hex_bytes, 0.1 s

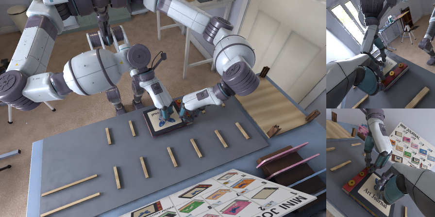R -18 601 430, 0 100 0, 50 0 -87, 0, tips 21 49 152, 33 69 154, 8 68 153. L 92 597 408, -10 99 -1, 99 11 14, 0, tips 19 -47 153, 33 -74 156, 8 -59 150. Base. Camera 1449, -2 80 60, 100 3 0

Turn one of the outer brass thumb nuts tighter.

800800800800800800FFF800800800800800800800800800800800800800800800FFF7E087582780D7A681A8017E680D800800800
